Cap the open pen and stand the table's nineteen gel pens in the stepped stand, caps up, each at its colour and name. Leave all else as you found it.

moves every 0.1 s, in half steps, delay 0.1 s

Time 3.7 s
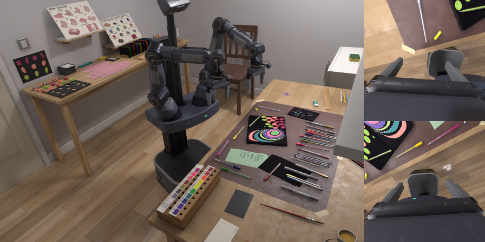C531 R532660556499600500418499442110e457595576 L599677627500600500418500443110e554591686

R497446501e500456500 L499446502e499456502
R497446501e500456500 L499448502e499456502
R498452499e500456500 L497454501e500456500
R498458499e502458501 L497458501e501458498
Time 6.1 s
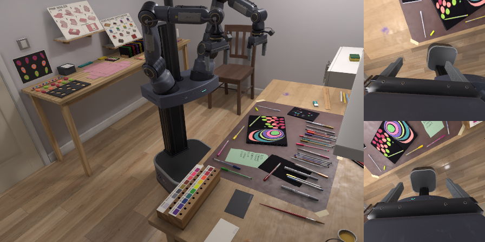C531 R532615556499600500418499442110e457549576 L599631628500600500418500443110e554545686

R497500496498498499460 L492496494499498497460
R493504478494492495460 L477490475497492494460
R490508459490486493460 L460484450494486490460
R485512443487480491500 L446480434491482486500
R485514434483476489460 L438478423489478483500
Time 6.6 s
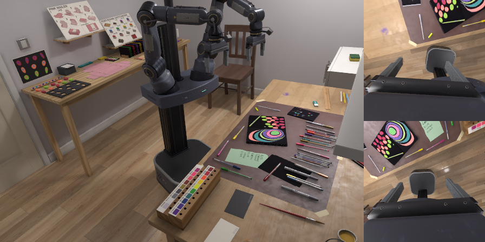C531 R532616552502600496421499438108e455549576 L595630622504600498421502438109e554545687

R486516427481474488460 L434476419488476480460
R486514427480476487460 L433476416489476483460
R486514432481476488460 L438476420489478483460
R486512439483478489460 L445478429489480486469
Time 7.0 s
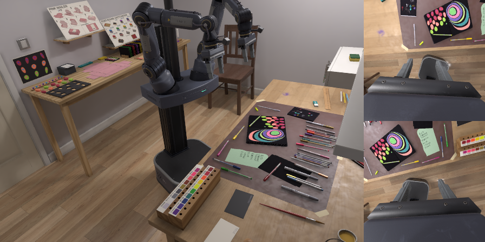C531 R529619537512598485433497425066e450549575 L582625605518598492433506426051e555545683

R489510452487482491468 L454482445490482488500
R492506467492488494500 L467486460493486492500
R497502485495494497500 L483492480
hold
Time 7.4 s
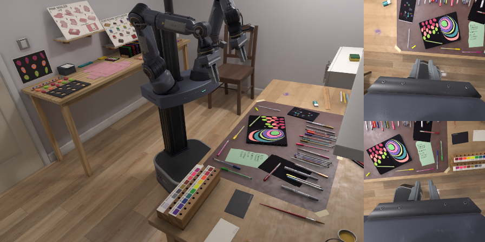C531 R527622527520596479443494418020e446550574 L573622594527596490443507418020e557545675

L498500504498500499500
L498500504
hold
hold
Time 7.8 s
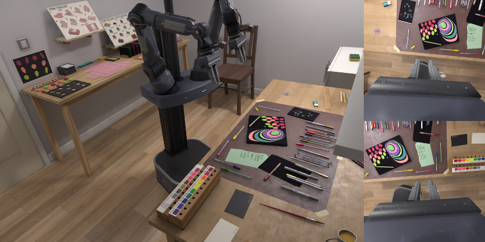C531 R527622526521595478444493417020e446550574 L571622592529595489444507417020e557545674

hold
R498496504 L501498503
hold
L498496504
hold
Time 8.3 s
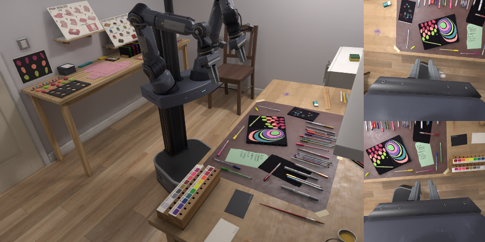C531 R527622526521595478444493417020e446550574 L572622592529595489444507417020e557545674

hold
L504520505509506505500
L512542508515512510500
L517560511522518514500
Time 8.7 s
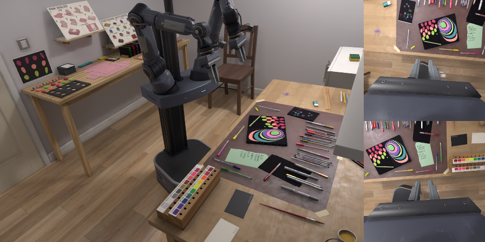C531 R527621526521595478444493417020e446550574 L572623592527596490443508418020e558545674

L518566514524520515500e532514456
L519572516525520517500
L520574517527520518500
L519570515527522518500
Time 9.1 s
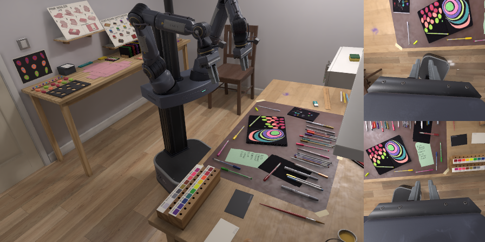C531 R527621526521595478444493417020e446550574 L575635594518598502433513427020e564548665

L520572513527522518500
L520572513525522517500
L521574515526522516500
L521572515526522516500
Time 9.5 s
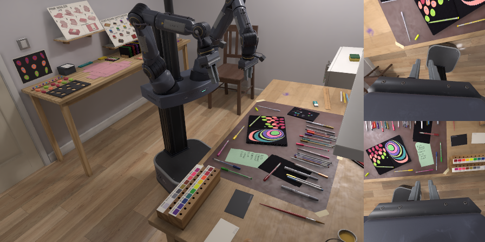C531 R527621526521595478444493417020e446550574 L580652597505598521419516444020e572554652

L521572515527522518500
L522572514527522518500
L522572514528522516500
L522570514526522516500
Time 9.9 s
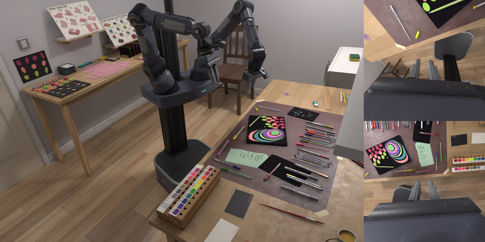C531 R527621526521595478444493417020e446550574 L585668600497592540409514461020e580565639

L524574515525522517500
L525570513525520517500
L524570515526520516500
L522566514524520515500
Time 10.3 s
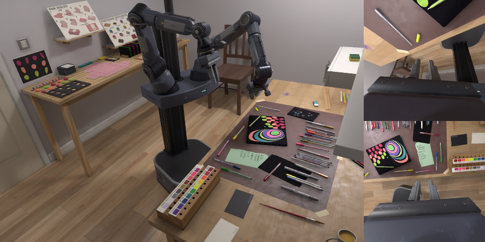C531 R527621526521595478444493417020e446550574 L590683603494582557403508478020e587581626

L520560513520518513500e517582464
L519548512515514510500
L515538510508508506500
L509520505
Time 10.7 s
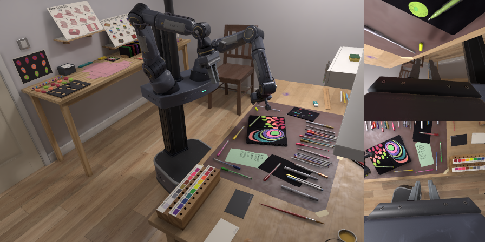C531 R527622526521595478444493417020e446550574 L595696605494572570400501491020e590597618

hold
hold
hold
hold
hold
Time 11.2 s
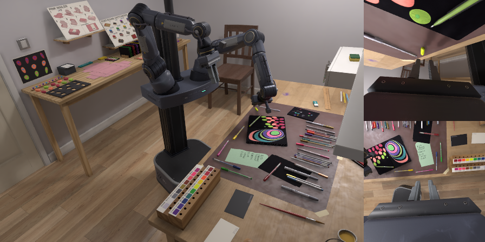C531 R527621526521595478444493417020e446550574 L596698606494571570400500492020e590600618

L497498501
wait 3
L503512508501500498496
L506524514
L507534517
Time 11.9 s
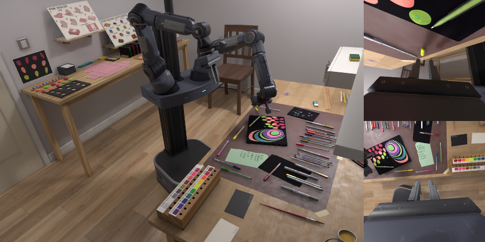C531 R527621526521595478444493417020e446550574 L596699606494571570400500492020e590600617

L504534513500502500500
L503530508
L501522503
L500512500
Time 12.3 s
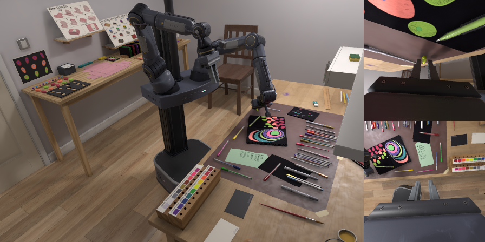C531 R527621526521595478444493417020e446550574 L597707609495570571400500493016e591605617

hold
hold
L499500502500500500484
hold
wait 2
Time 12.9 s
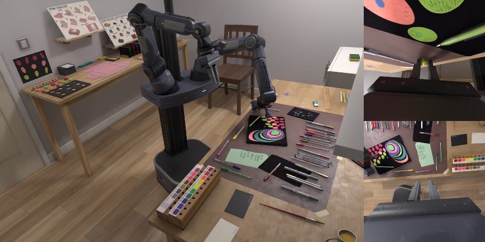C531 R527621526521595478444493417020e446550574 L598708608495570571400500493016e591606616

L499500502
hold
L499498502
L499490502
L499478502
L497462501
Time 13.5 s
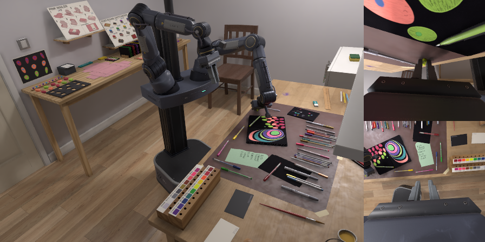C531 R527622526521595478444493417020e446550574 L597707608495570571400500493010e591606616

L497452501
L497464501
L499484502
hold
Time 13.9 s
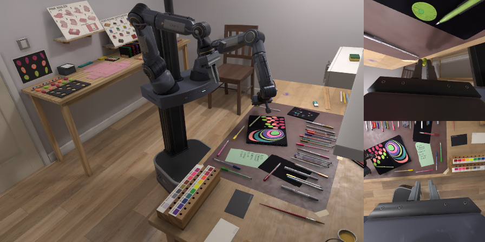C531 R527621526521595478444493417020e446550574 L597700608495570571400500493010e591599618

hold
hold
hold
R507514508507508499500 L500498496500488500500
R517528515515518501500 L502496492500478500500
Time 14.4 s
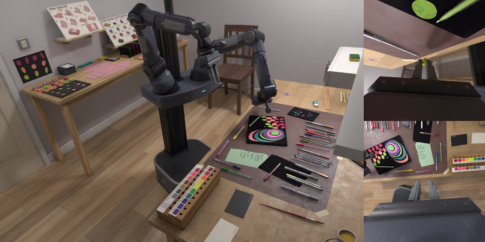C531 R527621526521595478444493417020e446550574 L597699609495570571400500493010e591599618

R527540523520524501500 L504494488498468499500
R531546527521528502500 L502492488498464499500
R531550527523530503500 L502492488500462500500
R533552528526530502500 L502492488500460500500
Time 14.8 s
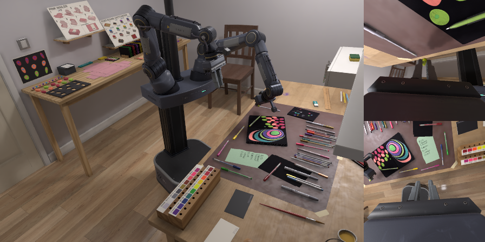C531 R532629530517598487432502427020e453552570 L598698606481571568404501472010e593601620

R534552526524530501500 L503494486500460500500
R532550525524530501500 L503492486500460500500
R532550525524532501500 L501492485500460500500
R532550525524532501500 L503492486500460500500
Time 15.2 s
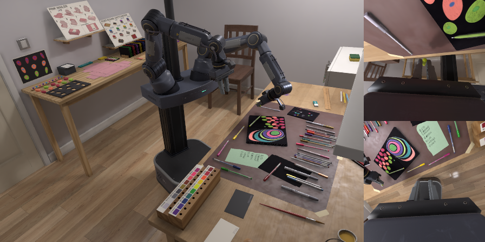C531 R538639535514599499419511442020e462557565 L599697603464570561414500449010e596605622

R534550526524530501500 L503492486500460500500
R533550528524530501500 L503492486500460500500
R532550525524530501500 L501492485498460499500e519508524
R532550525525532499500 L501492485498460499500e521508529
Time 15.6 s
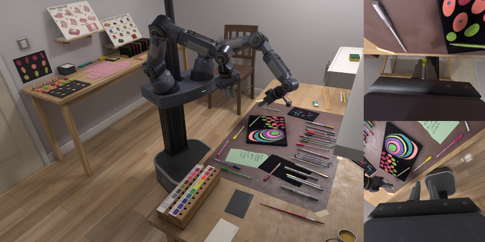C531 R546650540514598514408518465020e471563560 L600696600448570549432501427010e599606626

R533550524525532499500 L504492484500460500500e517506529
R532548525524530501500 L504492484499462502500e511502522
R535550525524530501500 L504492484499460502500e510496521
R533548524524530501500 L503492486500460500500e511494526
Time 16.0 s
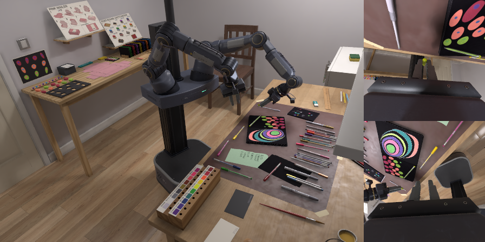C531 R554662546518594529403521493020e477571555 L601694596435570529459500409010e602607632

R533548524524530501500 L501492485500460500500
R534548526524530501500 L502492483498460499500
R535546525524530501500 L504492484500462500500
R535546525524530501500 L504492484500460500500
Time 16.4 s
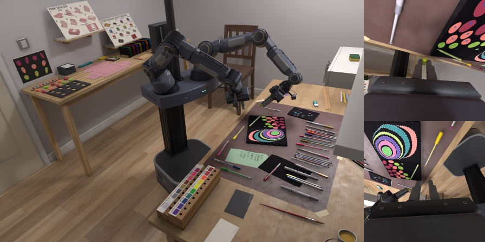C531 R561673551524588540403518518020e483580551 L602693592430570509487500401010e605604637

R535548525524532501500 L504492484500460500500
R536546526523530499500 L506492485498460499500
R536546526525530499500 L504490484500460500500
R535546525524530501500 L504490484500462500500
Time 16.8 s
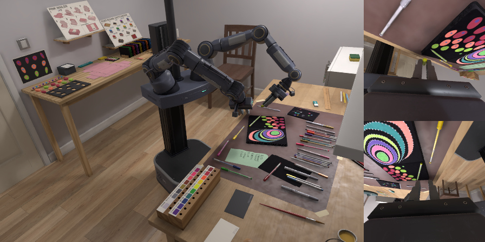C531 R569683556534581549410512542020e488590548 L603692589430570489516500401010e606601644

R533542524521530502500 L504492484500464500500
R531538523520526501500 L505492487498466499500
R527532518513518500500 L503494490500472500500
R519526515507510499500 L499494493500480500500
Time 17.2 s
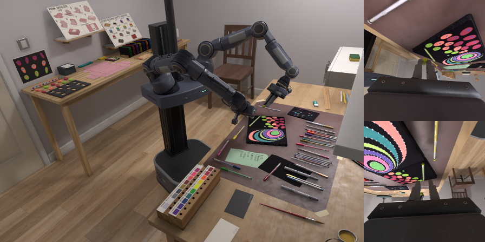C531 R577692561543573554421502561020e491600545 L604690586435570471541500409010e606596649

R511514510 L498496495
R501504503501502498500
R497498501
R497498501500500500500
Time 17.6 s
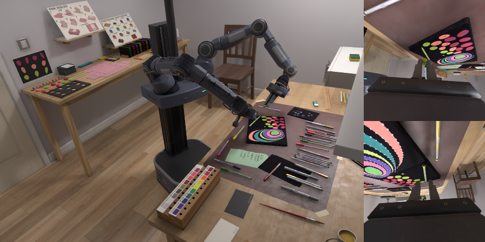C531 R580696563546571554424500565020e493604545 L605690584438570465549500413010e606594651

hold
hold
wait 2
R496498500
hold
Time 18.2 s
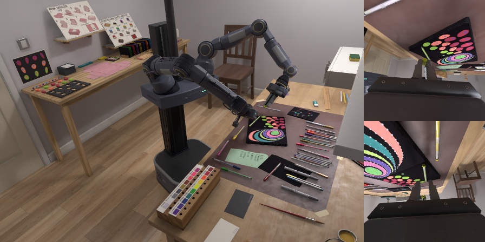C531 R580696563546571554424500565020e493604545 L605690584438570465549500413010e606595651

R496498498 L496498500
hold
L497498501
hold
R499506506500500500493
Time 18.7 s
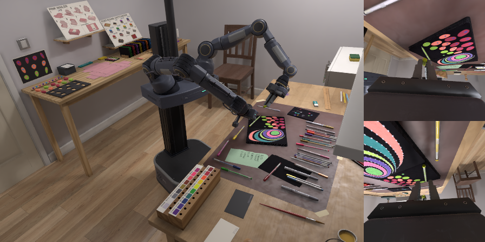C531 R580696563546571554424500565020e493604545 L604690584438570465549500413010e606594651

R503518513
R505528516
R506532514
R503530511
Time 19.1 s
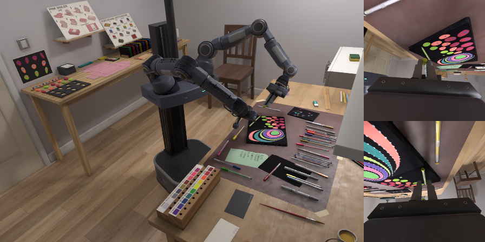C531 R580699565546571554424500565013e495607545 L605690585438570465549500413010e606594651

R500526504
R497516501
hold
hold
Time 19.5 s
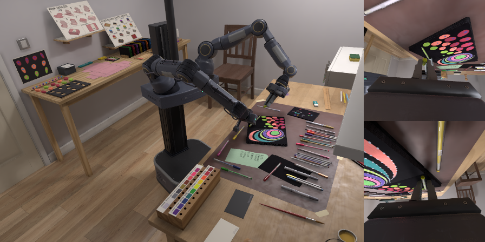C531 R581705566546571554424500565013e496611546 L605690585438570465549500413010e606594651

R497500501500500500487
hold
hold
hold
R497498501
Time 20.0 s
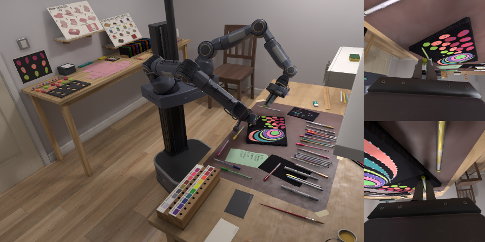C531 R581705566546571554424500565007e496611546 L605690585438570465549500413010e606595651

R497484501e491496495
R495468502500504500500e487478495
R491456500500514500500
R486456502500522500500
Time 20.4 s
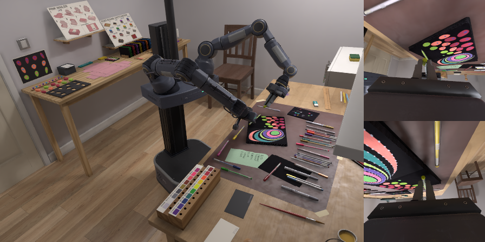C531 R581701566547571553425500566007e494609545 L605690584438570465549500413010e606594651

R477458501501530498500
R471462503501532498500
R474466507500532500500
R484474514500526500500
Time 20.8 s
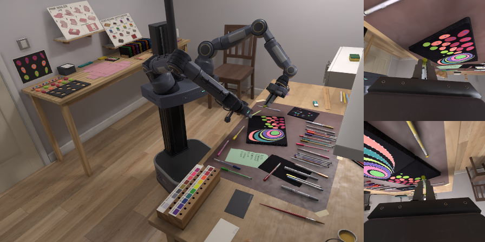C531 R576693566558570542441500581007e487598543 L604690585438570465549500413010e606594651

R501484516500516500500
R512492515500508500500
R512496511500504500500
hold
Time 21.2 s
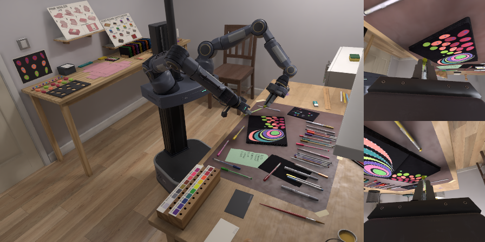C531 R577690569561571535450500587007e485593544 L605690585438570465549500413010e606594651

hold
hold
R503498504
R507498508500498500500
R509498509
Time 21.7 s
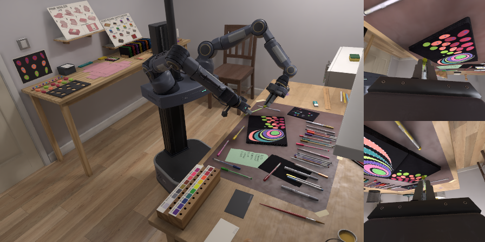C531 R578690570562570535451500587007e485593545 L605690584438570465549500413010e606594651

R510498507
R510498507
R510498507
R512498508
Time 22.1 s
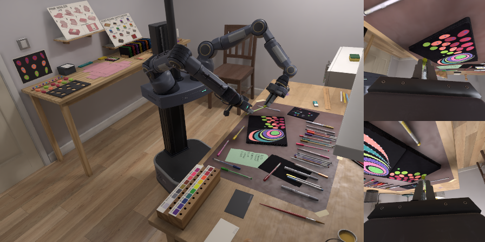C531 R580690571561571536450500587007e488593546 L605690585438570465549500413010e606594651

R513498509
R515500510
R513500509
R515498510 L492498498500500500500
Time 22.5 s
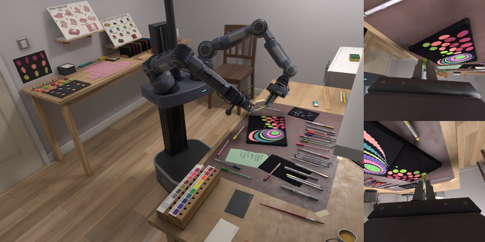C531 R583690573561571536450500586007e491594548 L605690585439571465549500413010e606594651

R516498513
R518496514
R518496514
R519496515
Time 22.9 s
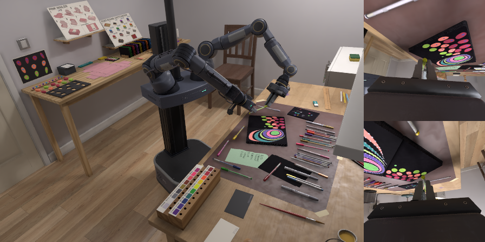C531 R585690574561571535450500587007e493593549 L606690585440572465550500413010e606594651

R519496515
hold
L481498493
R510496512
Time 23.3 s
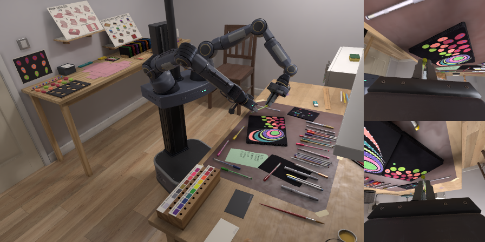C531 R587690575560572535450500587007e495593551 L607690585440572465550500413010e606594651

hold
R508494511
R503494506
R498494504
R495496502
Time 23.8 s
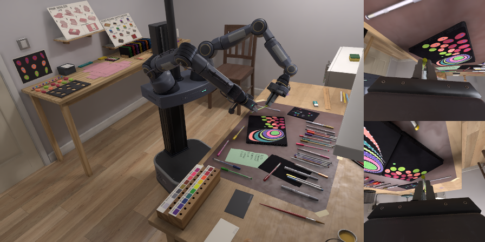C531 R587690575560572535450500587007e495593551 L606690585440572465550500413010e606594651

R493496501
R492496498
R490496497
R490496497
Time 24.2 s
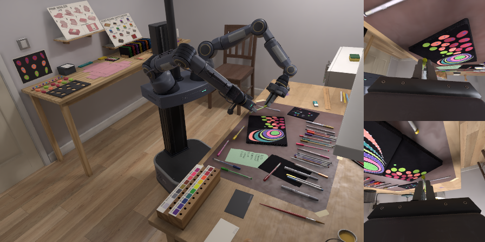C531 R585690574561571535450500587007e493594549 L605690585439571465550500413010e606594651

R492498498
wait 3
R496498498500500500513
hold
hold
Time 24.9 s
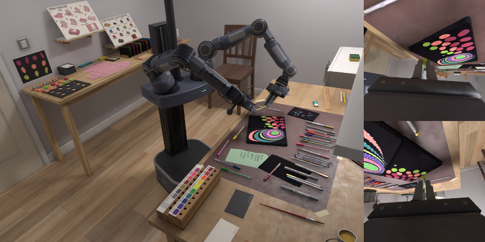C531 R585690574561571536450500587007e492594548 L604690584438571465549500413010e606594650

hold
hold
hold
R492486498
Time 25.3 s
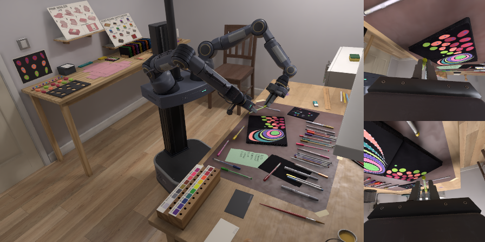C531 R585690574561571536450500587020e492594548 L605690584438571465549500413010e606594651

R481466493
R468450483
R454444476
R448446471
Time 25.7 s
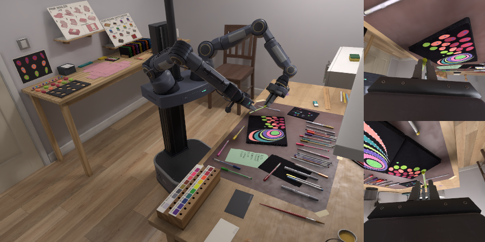C531 R582686573561571535450500587020e488589549 L605690584438571465549500413010e606594651

R450456474
R463470481
R482486491
hold
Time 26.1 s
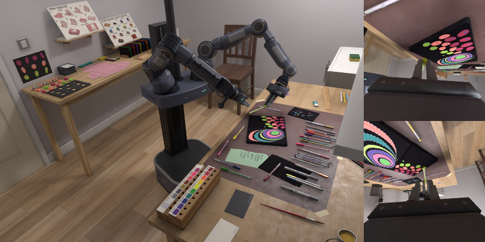C531 R572675567561571535450500587020e478580548 L604690584438571465549500413010e606594651

hold
hold
hold
R471486494495492497504 L496492500495504493500
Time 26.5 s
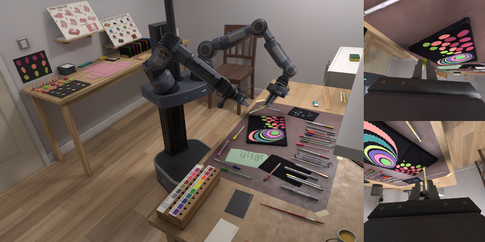C531 R572675566561571535450500587020e478580548 L605690584438571465549500413010e606594651

R443470484488484494500 L494486499489508483500
R420456477482480491500 L490478497486510475500
R410450474480476490500e410466501 L490476497483512471500
R404446468479474489500 L492476498482514470500
